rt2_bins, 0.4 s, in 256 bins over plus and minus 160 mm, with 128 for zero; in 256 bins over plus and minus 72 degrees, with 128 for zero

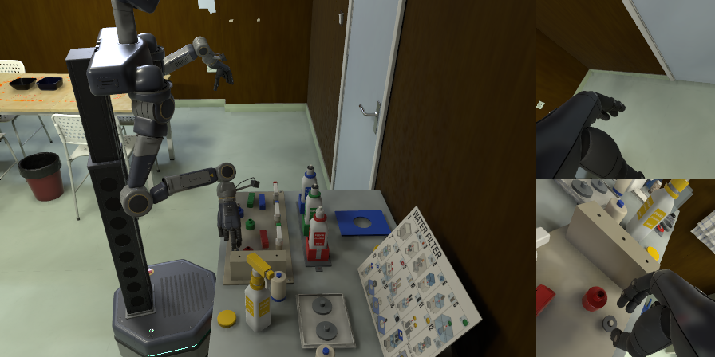R 284 -352 57, 0 -1 -100, -10 -100 1, 29, tips 15 25 124, 24 69 125, 7 69 125, -10 40 66, -21 39 60. L 412 500 313, 0 0 -100, -79 -62 0, 96, tips 15 12 123, 21 -106 124, 4 -106 125, -13 -107 122, -28 -104 102. Base. Camera 104 -1419 986, 23 82 -53, 96 -27 0

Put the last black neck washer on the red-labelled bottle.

0 127 128 123 128 128 128 178 128 128 128 128 128 128 128 128 128 128 128 128 128 128 128 128 128 128 128 128 128 0 128 128 128 128 128 128 128 128 128 128 128 128 128 128 128 128 128 128
